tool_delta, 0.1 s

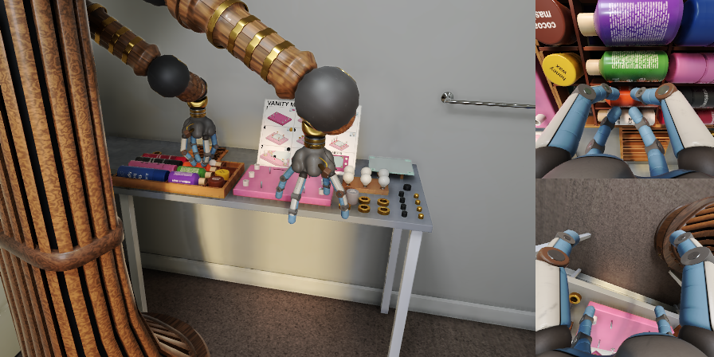R 136 558 1093, 0 100 0, -84 0 55, 195, tips 0 -110 179, 109 0 179, 0 109 179, -109 0 179. L -252 587 1503, 0 100 1, -85 1 -53, 31, tips 0 27 179, 27 0 178, -1 -23 176, -26 -1 178. Base. Camera 653, 1 40 92, 100 -2 0

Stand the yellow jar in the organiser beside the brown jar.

R500500500t500500500 L501499504500500500509t500500500i503499501m501491505r496502502 B500500500
